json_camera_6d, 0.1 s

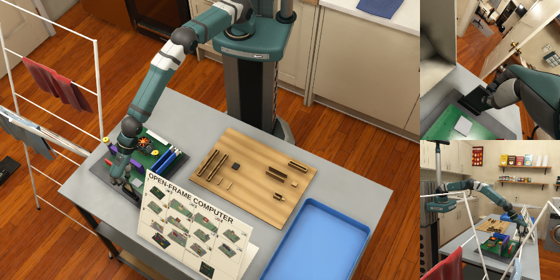R -322 157 1669, 8 61 79, -63 64 -44, 2, tips 15 38 124, 20 54 126, 3 55 125. Base. Camera 1547, -9 -57 -82
{"arm": {"position": [-0.322, 0.157, 1.669], "rotation": [0.769, 0.466, -0.438, -0.635, 0.637, -0.437], "gripper": 0.002, "thumb": [0.015, 0.038, 0.124], "index": [0.020, 0.054, 0.126], "middle": [0.003, 0.055, 0.125]}, "base": [0.000, 0.000, 0.000]}

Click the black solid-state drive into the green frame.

{"arm": {"position": [-0.321, 0.162, 1.675], "rotation": [0.769, 0.466, -0.438, -0.635, 0.637, -0.437], "gripper": 0.000, "thumb": [0.016, 0.052, 0.119], "index": [0.020, 0.044, 0.122], "middle": [0.004, 0.051, 0.123]}, "base": [0.000, 0.000, 0.000]}
